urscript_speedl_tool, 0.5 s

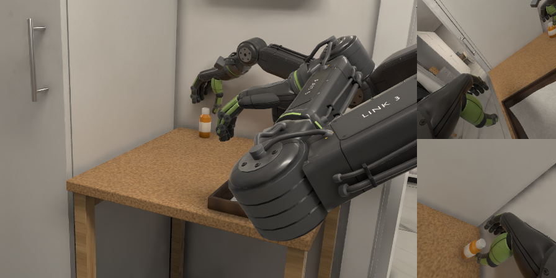R 5 290 1321, -14 97 19, -74 -23 63, 59, tips 15 10 124, 21 84 125, 4 84 125, -13 84 122, -28 86 109. L 83 238 796, -23 96 16, 87 28 -40, 60, tips 15 -9 125, 21 -85 126, 4 -84 125, -12 -84 122, -28 -87 109. Base. Camera 389, 1 29 96, 100 -5 0

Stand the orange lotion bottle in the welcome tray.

speedl(in_tool([0.004, -0.021, 0.086, 0.00, 0.00, 0.00]), a=5) # right
rq_move(100) # right
set_thumb([0.000, 0.000, 0.000]) # right
set_index([0.000, 0.000, 0.000]) # right
set_middle([0.000, 0.000, 0.000]) # right
set_ring([0.000, 0.000, 0.000]) # right
set_little([0.000, 0.000, 0.000]) # right
speedl(in_tool([0.000, 0.000, 0.000, 0.00, 0.00, 0.00]), a=5) # left
rq_move(95) # left
set_thumb([0.000, 0.000, 0.000]) # left
set_index([0.000, 0.000, 0.000]) # left
set_middle([0.000, 0.000, 0.000]) # left
set_ring([0.000, 0.000, 0.000]) # left
set_little([0.000, 0.000, 0.000]) # left
set_base([0.000, 0.000, 0.000])
